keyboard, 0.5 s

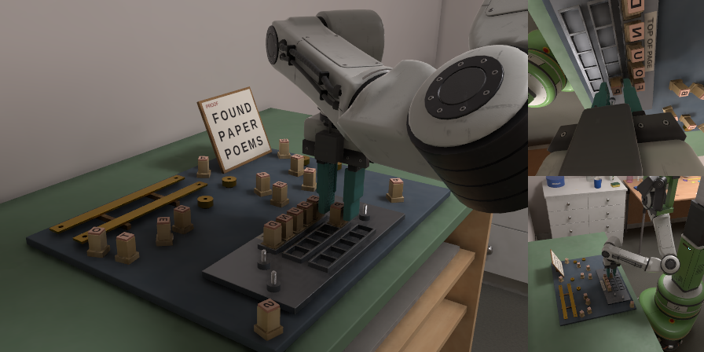R 104 328 733, 0 100 1, -81 -1 59, 28. Base. Camera 385, 0 36 93, 100 0 0

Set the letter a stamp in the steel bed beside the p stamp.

> a4 r55 w26 q3
